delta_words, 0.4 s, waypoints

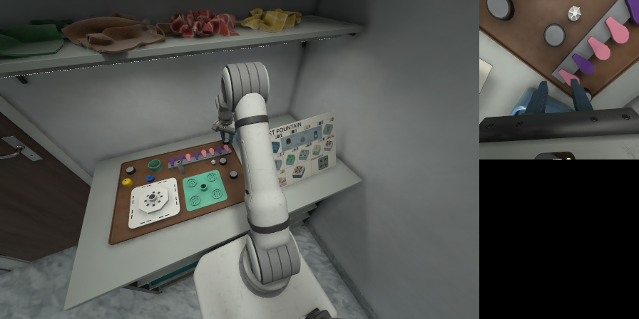R -67 593 679, 0 100 1, -91 -1 41, 36. Base. Camera 706, 0 74 67, 100 0 0

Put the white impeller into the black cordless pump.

R left 70 down 28 near 72 cw 15 B500500500
